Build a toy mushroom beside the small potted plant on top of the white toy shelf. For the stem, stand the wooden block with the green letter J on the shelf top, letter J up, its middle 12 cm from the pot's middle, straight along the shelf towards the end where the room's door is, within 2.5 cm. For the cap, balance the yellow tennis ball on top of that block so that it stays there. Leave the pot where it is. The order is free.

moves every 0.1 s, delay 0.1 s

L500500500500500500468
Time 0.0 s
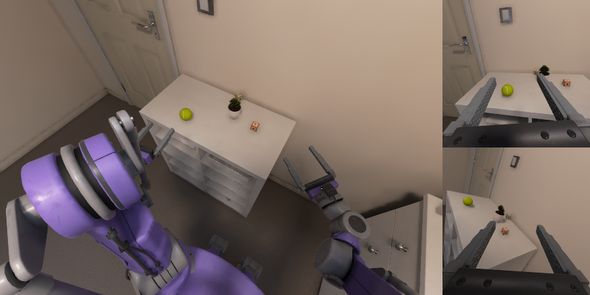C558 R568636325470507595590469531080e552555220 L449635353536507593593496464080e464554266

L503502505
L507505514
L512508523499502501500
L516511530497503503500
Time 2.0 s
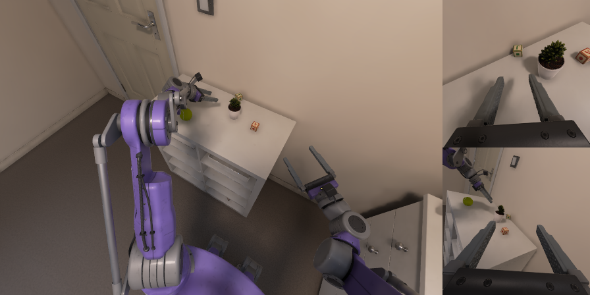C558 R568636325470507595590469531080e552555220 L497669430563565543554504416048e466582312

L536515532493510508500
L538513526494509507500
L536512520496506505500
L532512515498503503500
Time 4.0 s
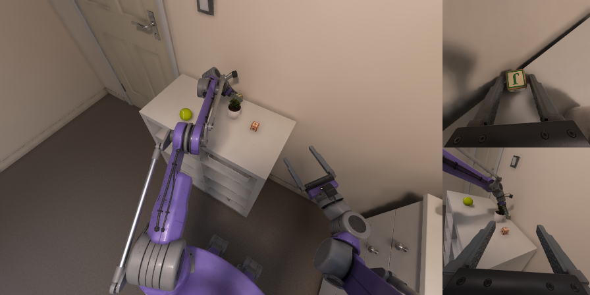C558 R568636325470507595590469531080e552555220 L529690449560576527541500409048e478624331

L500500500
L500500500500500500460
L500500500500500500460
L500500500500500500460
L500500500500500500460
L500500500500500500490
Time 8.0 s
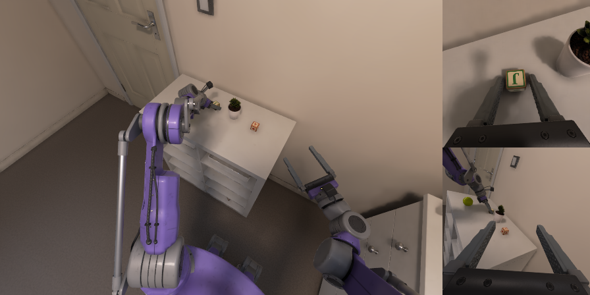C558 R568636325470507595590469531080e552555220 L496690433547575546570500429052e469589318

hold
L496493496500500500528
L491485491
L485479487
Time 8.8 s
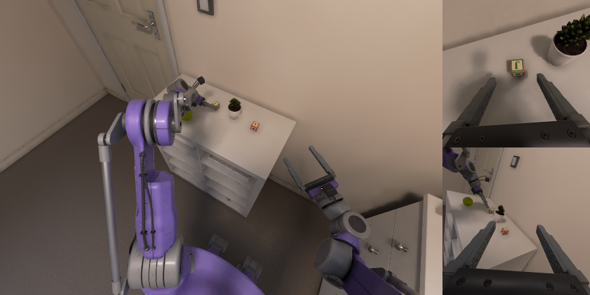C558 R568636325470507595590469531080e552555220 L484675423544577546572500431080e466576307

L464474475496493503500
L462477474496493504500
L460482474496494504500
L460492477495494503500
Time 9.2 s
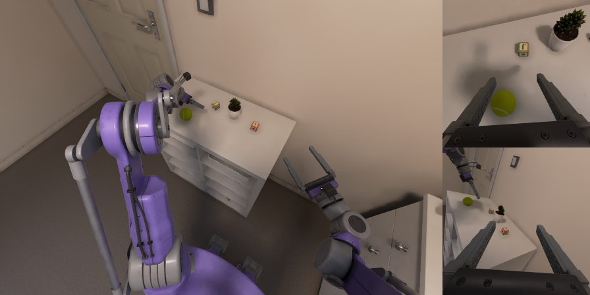C558 R568636325470507595590469531080e552555221 L468665411535582545579500438080e464566295

L462502481496494503500
L468512487497495503500
L477517492497497502500
L487518499498498501500
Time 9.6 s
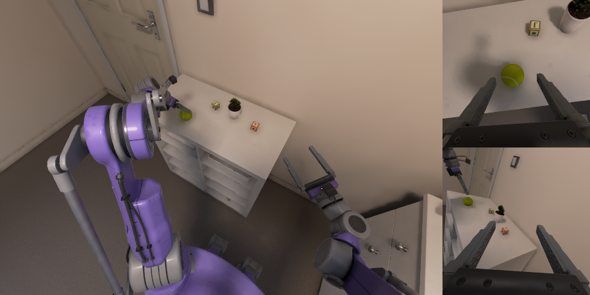C558 R568636325470507595590469531080e552555221 L454669405529585543583500444080e461565294

L496515503
L500509503
hold
hold
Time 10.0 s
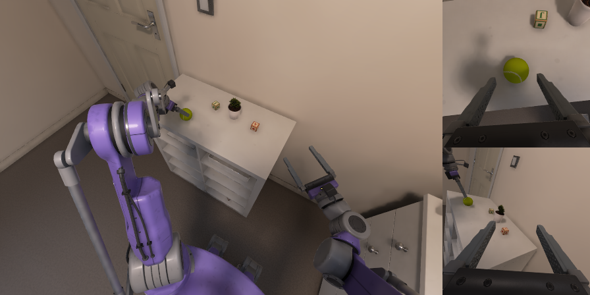C558 R568636325470507595590469531080e552555220 L453673406529586543583500445080e460567296

hold
L503508504
L507518509500500500497
L509525513
L509528514
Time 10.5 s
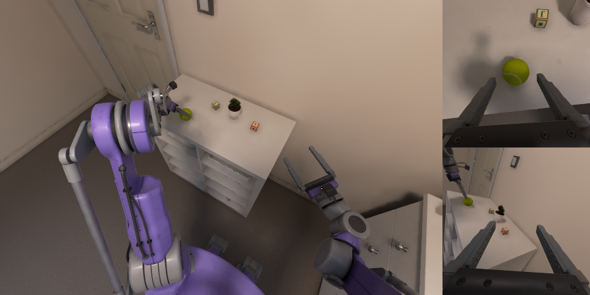C558 R568636325470507595590469531080e552555220 L455678409529586543583500445077e460571301

L508524512
L505518509500499500497
L503511506
L503507504
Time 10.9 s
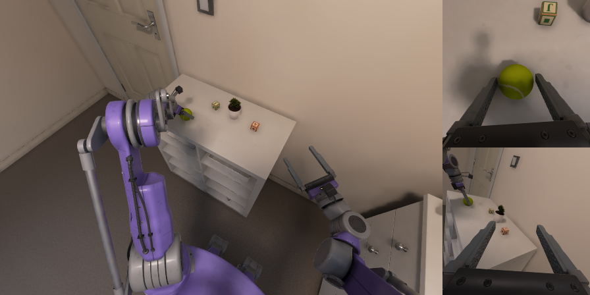C558 R568636325470507595590469531080e552555220 L458687413528586543584500445074e460576307

hold
hold
L500500500500500500497
L500501500500500500496
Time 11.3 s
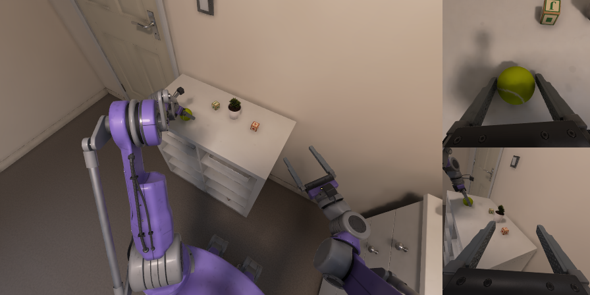C558 R568636325470507595590469531080e552555220 L458688414528586543584500445071e460577308

L500501500500500500497
L500500500
L500499500500500500497
hold
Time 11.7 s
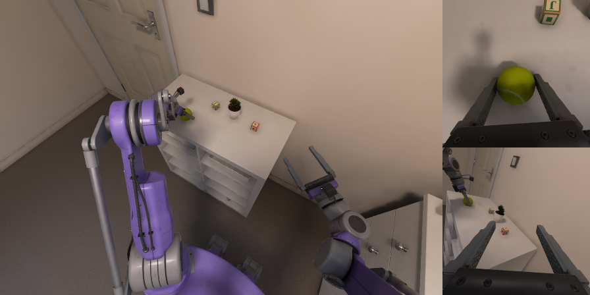C558 R568636325470507595590469531080e552555220 L458689414528586543584500445066e460577308

L500500500500500500497
hold
hold
L500500500500500500497
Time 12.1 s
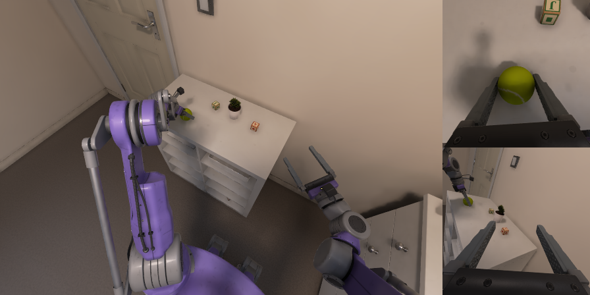C558 R568636325470507595590469531080e552555220 L458689414528586543584500445063e460577308

hold
hold
L500500500500500500497
L500498500
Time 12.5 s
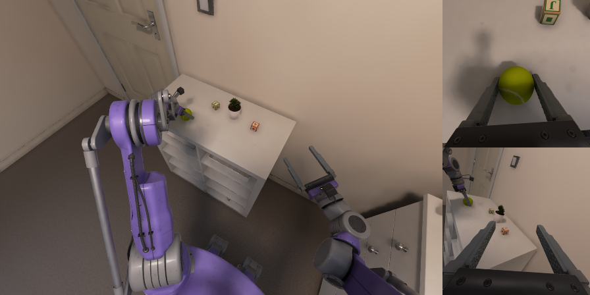C558 R568636325470507595590469531080e552555220 L458689414528586543584500445061e460577308

L500491500
L501482500501501500500
L507473503501502500497
L514468506501502500496
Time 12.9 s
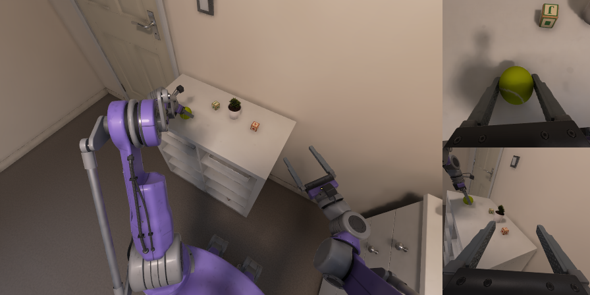C558 R568636325470507595590469531080e553555220 L459683414529585544583500445059e461574305

L526473512501503499508
L534482518502504499508
L536491519502504499500
L531497516
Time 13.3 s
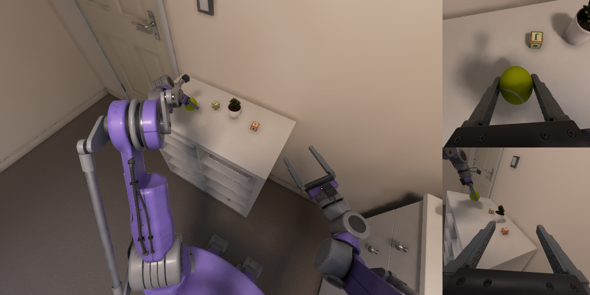C558 R568636325470507595590469531080e552555220 L471673420531584543580501441057e465574304

L524500512501501499500
L517500509
L509500504500501500500
L503500501500501500508
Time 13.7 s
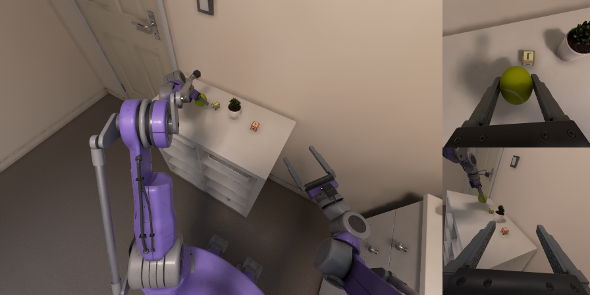C558 R568636325470507595590469531080e552555220 L480673425533584544579500439057e467576306

hold
hold
L507500504
L516501508
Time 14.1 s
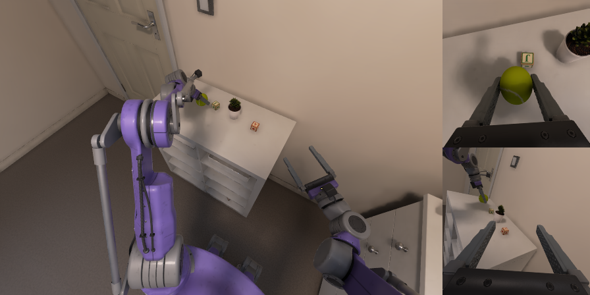C558 R568636325470507595590469531080e553555221 L481673426533584543579500439056e467576307

L524501513
L528502515500500500508
L528503515
L526505513
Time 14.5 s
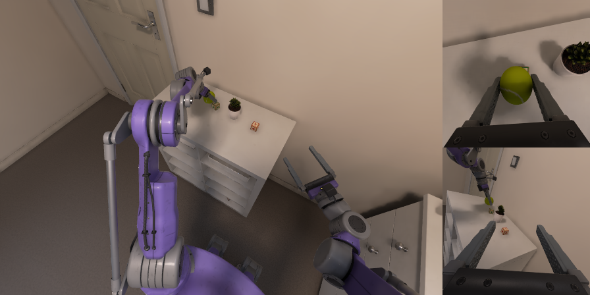C558 R568636325470507595590469531080e552555220 L492674432533584543579500439056e471580311

L517509509
L509511505
L503510502
L501508500
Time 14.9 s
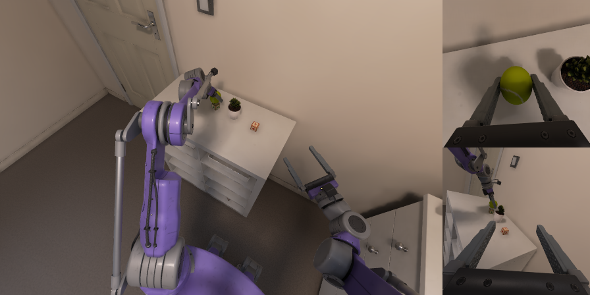C558 R568636325470507595590469531080e552555220 L497678434533584543579500439055e473584313

L500505499
L500503500
L500502500
hold
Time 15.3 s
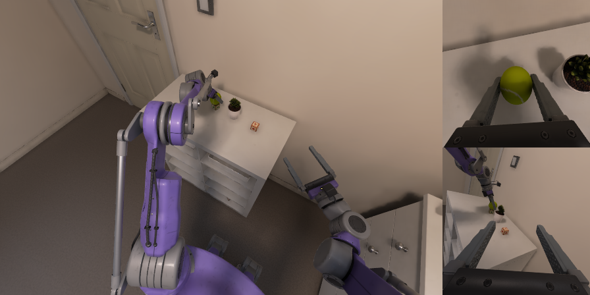C558 R568636325470507595590469531080e552555220 L497680434533584543579500439055e473585314

hold
hold
L500500500500500500525
hold
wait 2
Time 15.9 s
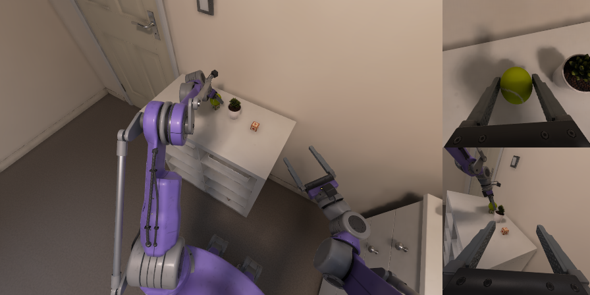C558 R568636325470507595590469531080e552555220 L497680434533584543579500439075e473585314

hold
hold
L498496498
L496490495
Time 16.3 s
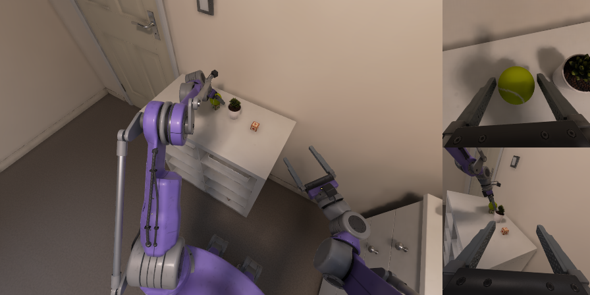C558 R568636325470507595590469531080e552555220 L497680434533584543579500439080e473584314

L493482491
L490475487
L488470484
L486465482
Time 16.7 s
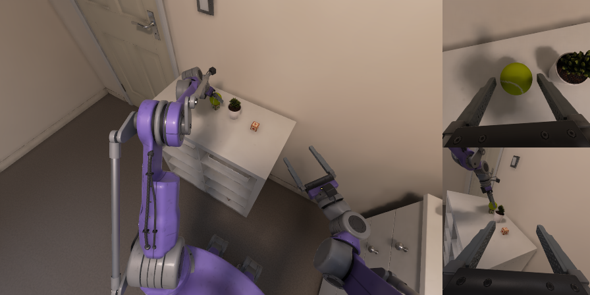C558 R568636325470507595590469531080e552555220 L494671430533584543579500439080e471577307

L486464482
L487467483
L489473486
L492479489
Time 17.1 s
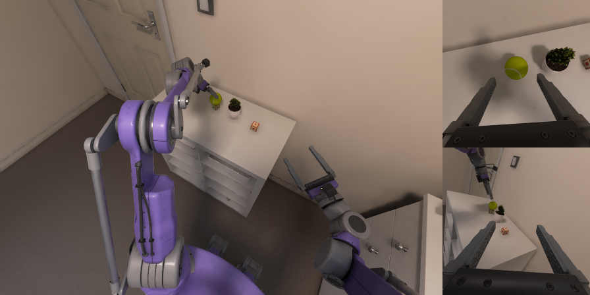C558 R568636325470507595590469531080e552555221 L488657422533584543579500439080e470568297

L494486493
L497494497
hold
hold
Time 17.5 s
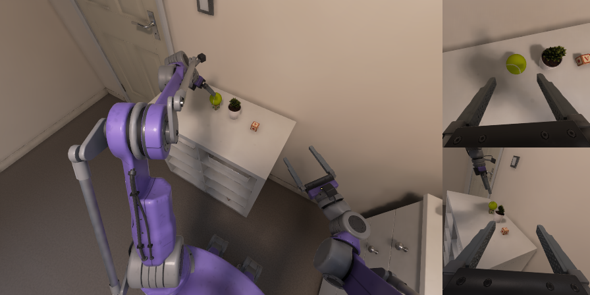C558 R568636325470507595590469531080e552555221 L486652420533584543579500439080e469566295

hold
hold
hold
hold
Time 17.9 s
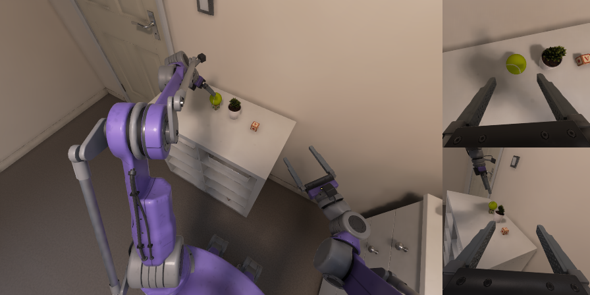C558 R568636325470507595590469531080e552555220 L486652420533584543579500439080e469566295

hold
hold
hold
hold
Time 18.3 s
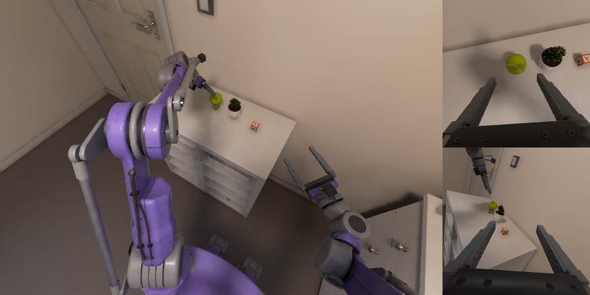C558 R568636325470507595590469531080e552555220 L486652420533584543579500439080e469566295

done
